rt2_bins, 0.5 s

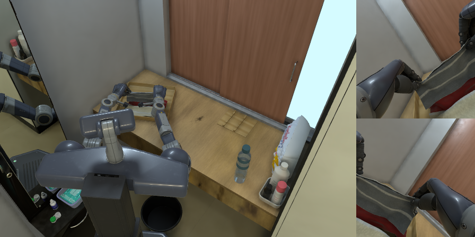R 825 -17 935, 70 10 -71, 71 2 70, 0, tips 16 42 126, 19 55 127, 4 48 126, -12 46 120, -27 49 109. L 835 171 921, 66 -22 -72, -71 12 -69, 0, tips 14 -40 125, 24 -50 125, 3 -51 126, -13 -47 122, -28 -49 109. Base. Camera -647 -309 2235, 69 8 -72, 10 -100 -1

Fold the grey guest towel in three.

0 108 129 107 127 140 128 255 128 128 128 128 128 128 128 128 128 128 128 128 128 128 128 108 130 111 130 140 128 255 128 128 128 128 128 128 128 128 128 128 128 128 128 128 128 128 128 128
